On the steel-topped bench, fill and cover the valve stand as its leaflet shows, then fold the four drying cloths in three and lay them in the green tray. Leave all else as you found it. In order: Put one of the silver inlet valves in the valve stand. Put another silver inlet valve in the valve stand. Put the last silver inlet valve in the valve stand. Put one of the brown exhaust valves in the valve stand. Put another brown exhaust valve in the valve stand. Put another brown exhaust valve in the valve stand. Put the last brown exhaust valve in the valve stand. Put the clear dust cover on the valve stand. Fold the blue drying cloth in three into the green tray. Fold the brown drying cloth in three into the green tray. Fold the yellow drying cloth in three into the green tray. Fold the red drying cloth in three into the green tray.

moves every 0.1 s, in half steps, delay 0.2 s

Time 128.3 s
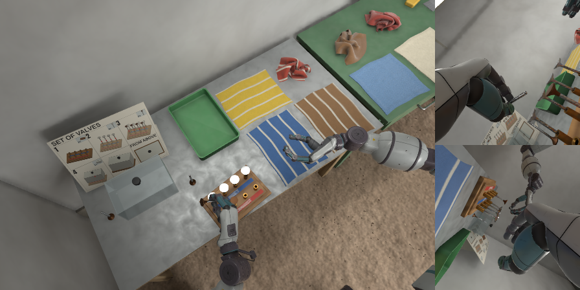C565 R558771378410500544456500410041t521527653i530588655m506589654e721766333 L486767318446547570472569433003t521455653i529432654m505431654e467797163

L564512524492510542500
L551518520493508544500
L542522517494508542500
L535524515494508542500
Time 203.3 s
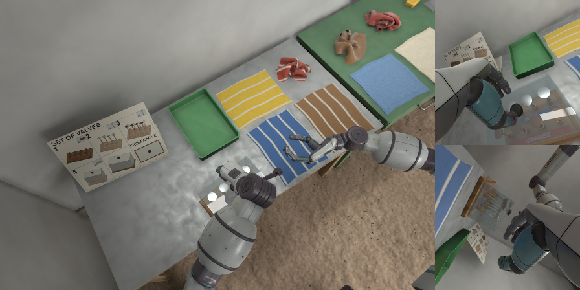C565 R558771378410500544456500410041t521527653i530588655m506589654e721767333 L500757333500600500570500429045t521475653i530409655m506409655e462740220

B501499500
B502496500
L500500500 B504491500
B507486500
B510481500
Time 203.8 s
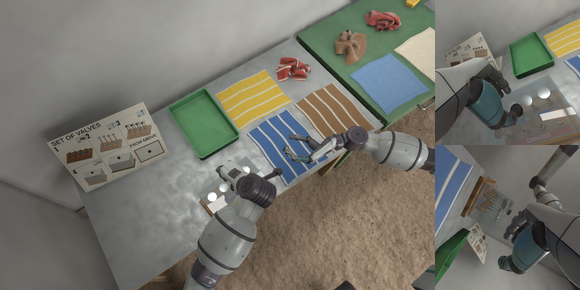C565 R559771379410500544456500410041t521527653i530588655m506589654e722766335 L500757334500600500570500429045t521475653i530409655m506409655e463740221

B512477500
B513473500
B515470500
B517467500
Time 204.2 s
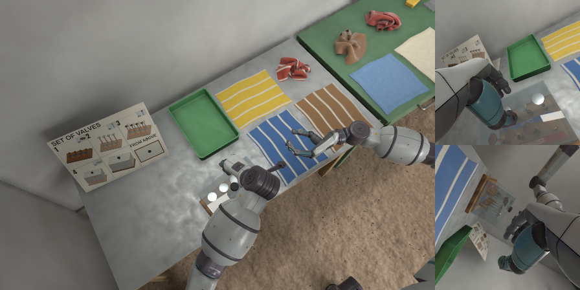C565 R563771387410500544456500410041t521527653i530588655m506589654e727766344 L504758342500600500570500429045t521475653i530409655m506409655e468740230

B518464500
B519462500
B520461500
B521460500
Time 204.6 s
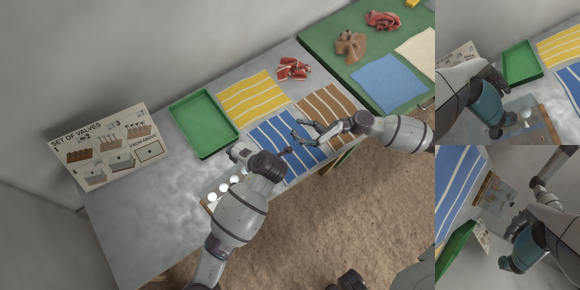C565 R570771400410500544456500410041t521527653i530588655m506589654e734766358 L511758356500600500570500429045t521475653i530409655m506409655e475740244

B521459500
B520459500
B520460500
B519461500
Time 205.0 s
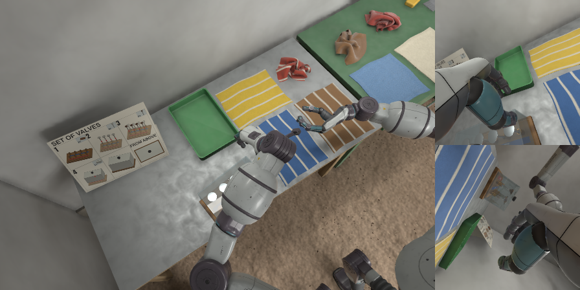C565 R578771416410500544456500410041t521527653i530588655m506589654e742766374 L519758372500600500570500429045t521475653i530409655m506409655e483740260

B519463500
B518465500
B516468500
B514472500
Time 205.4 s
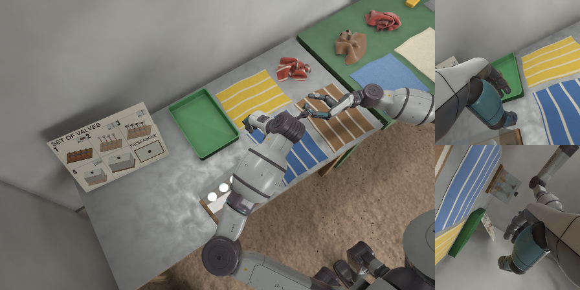C565 R586771432410500544456500410041t521527653i530588655m506589654e750766389 L528757387500600500570500429045t521475653i530409655m506409655e491740275

B512476500
B511479500
B509483500
B506488500
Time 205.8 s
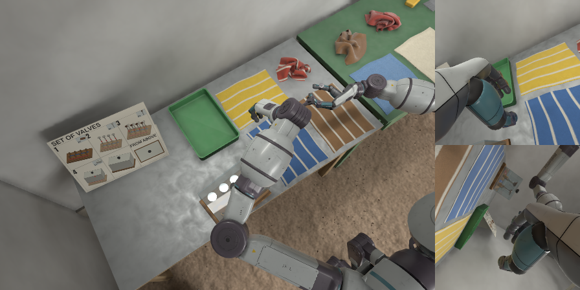C565 R592771443410500544456500410041t521527653i530588655m506589654e756766399 L534757398500600500570500429045t521475653i530409655m506409655e497740285

B503493500
hold
L499498496500500500500
hold
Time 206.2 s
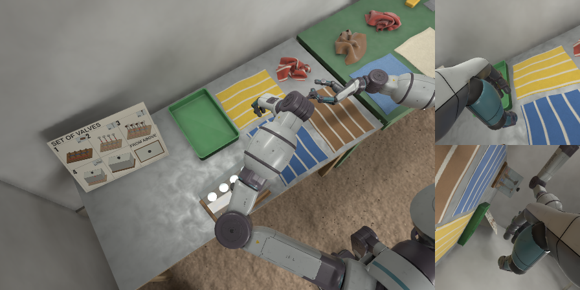C565 R594771447410500544456500410041t521527653i530588655m506589654e757767403 L536758403500600500570500429045t521475653i530409655m506409655e498740289

hold
hold
hold
hold
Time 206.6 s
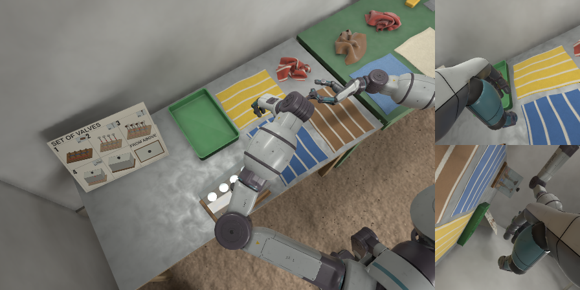C565 R594771447410500544456500410041t521527653i530588655m506589654e757767403 L535758402500600500570500429045t521475653i530409655m506409655e498740289

hold
hold
hold
Le497472492
Le494444480
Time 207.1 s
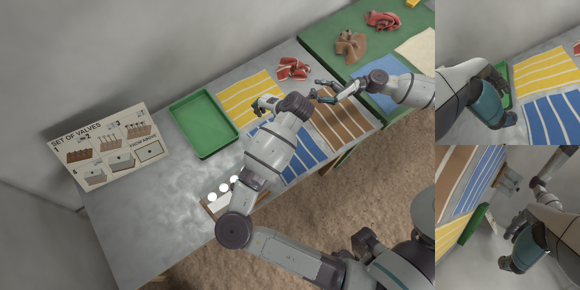C565 R594771447410500544456500410041t521527653i530588655m506589654e757766403 L536758402500600500570500429045t521475653i530409655m506409655e498740289

Le497432480
Le499438482
Le500438480
Le504438482
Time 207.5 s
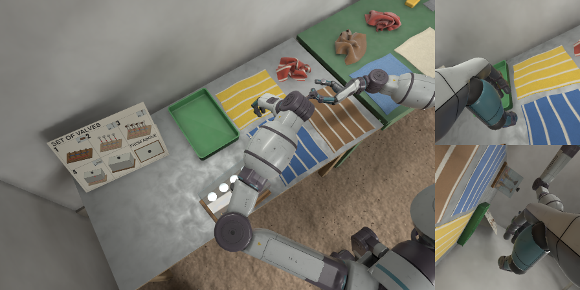C565 R594771447410500544456500410041t521527653i530588655m506589654e757767403 L536757402500600500570500429045t521475653i530409655m506409655e498728285

L501494501e507432484
Le508438486
Le510438484
Le513434484
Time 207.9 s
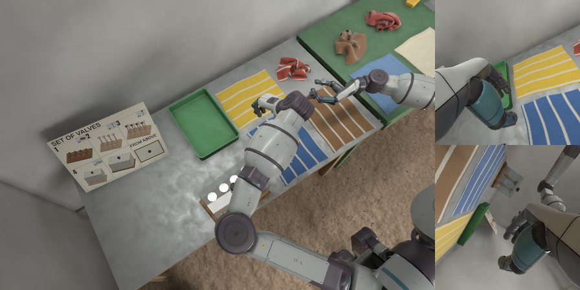C565 R594771447410500544456500410041t521527653i530588655m506589654e757767403 L536758402500600500570500429045t521475653i530409655m506409655e499715282

Le514438486
Le517436486
Le514450489
hold
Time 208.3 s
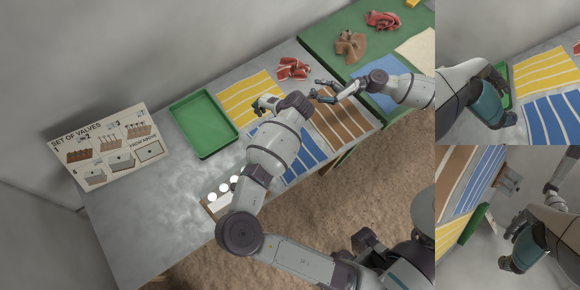C565 R594771447410500544456500410041t521527653i530588655m506589654e757767403 L536758402500600500570500429045t521475653i530409655m506409655e502703280

hold
hold
hold
hold
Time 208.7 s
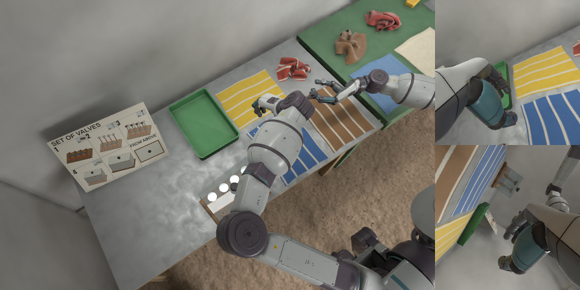C565 R594771447410500544456500410041t521527653i530588655m506589654e757766403 L536758402500600500570500429045t521475653i530409655m506409655e503699279

R497500497494504500500 L499502501500502500500t500499500i500501500
R493500496487510499500t500501500 L496504501500506500500i500502500m500501500
R490502493479516496500 L493508504500510500500
R486502492475520494500 L492510506500512500500t500499500m500502500
R486502489472524494500 L490512507500514500500t500499500
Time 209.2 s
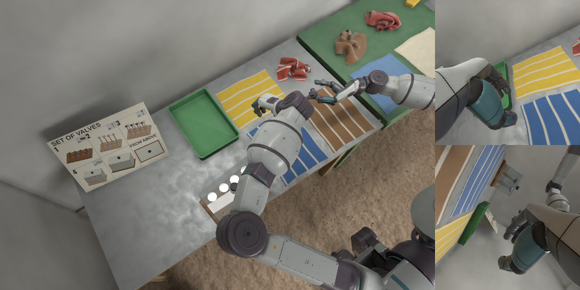C565 R593771447412503548452495412041t521527653i530588655m506589654e758766403 L535758403500600500568500427044t521474653i530410655m506410655e502701278

R484502490472524494500m500499500 L489512506500514500500i500501500
R484502490472524494500 L492514506501514499500t500498500i500503499
R482502490472522494500 L492516506501514499500t500499500i500502500m500501500
R484500490472522494500 L492518506500514500500t500498500i500502500
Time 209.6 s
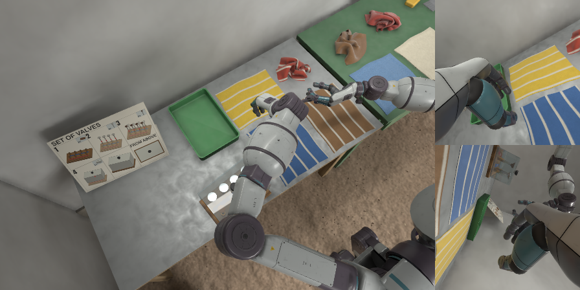C565 R591772446421517559438481424040t521528653i530588655m506588654e758760404 L533760404500600499561500421042t521473653i530411655m506411655e501704277

R484500493475522494500 L492518506500512500500t500499500
R486500492475522494500 L492522506500512500500t500498500i500501500m500501500
R483502492472522494500 L492526506500512500500e493514493
R484502493470522493500 L492528506503512500500e494514494
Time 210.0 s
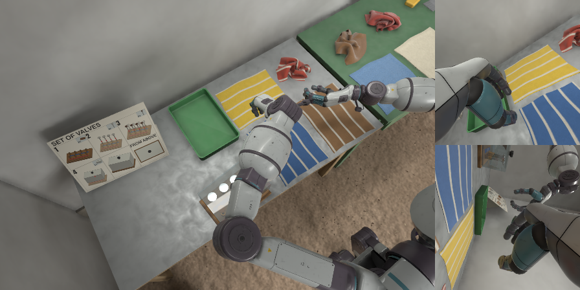C565 R588773444432532566427471439040t521528653i530588655m506588654e754749407 L532764405500600499553499415039t522472653i530414655m506412655e499707276

R484502493470524493500i500499499 L492528506503510500500e494514494
R484502493472524494500t500501500 L493530504500508500500i500499500
R483502494472524494500 L494528506500508500500
R483502494472524494500 L496530504500508500500
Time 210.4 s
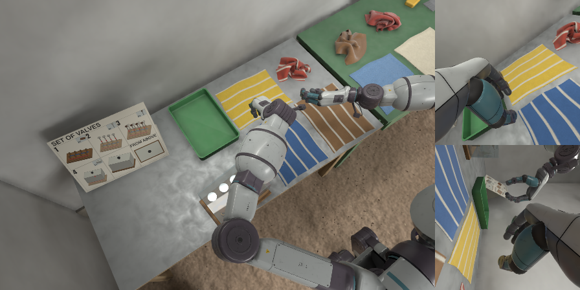C565 R585775443445548568417463458039t521528653i530587655m506588654e748738411 L530770406500600500546500411037t522471653i530414655m506413654e498710275

R483502494470524493500 L494532503500506500500
R482502493470522493500t500502500 L494530503500506500500
R482504496472524494500t500500501i500501500 L494530503501506499500
R480508494472524494500t500501500 L496530504501506499500
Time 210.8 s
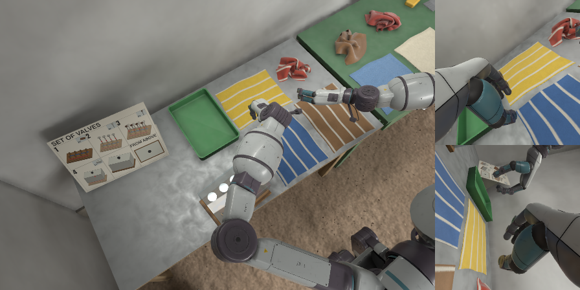C565 R583776442458564565410460481038t521528653i530587654m506588654e741732414 L529776407500600499542500409037t522471653i530413655m506413654e497714276

R480512494472524494500t500499500i500500501 L496530504500506500500e499508501
R480512494472524494500t500500499m500499500 L496530504500506500500
R482514496472524494500 L496528504500506500500
R482514496472524494500 L496530501500506500500
